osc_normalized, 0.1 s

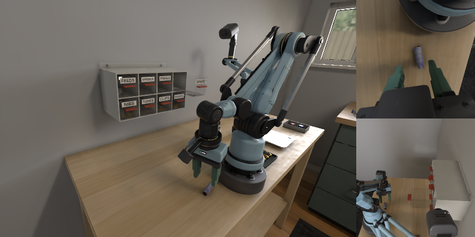R 130 81 60, -8 -14 -99, -86 50 0, 48. Camera 199 506 399, 5 -93 -35, -100 -8 5

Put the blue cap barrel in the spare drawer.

[-0.026, -0.008, -0.041, -0.019, 0.010, 0.000, -0.03]
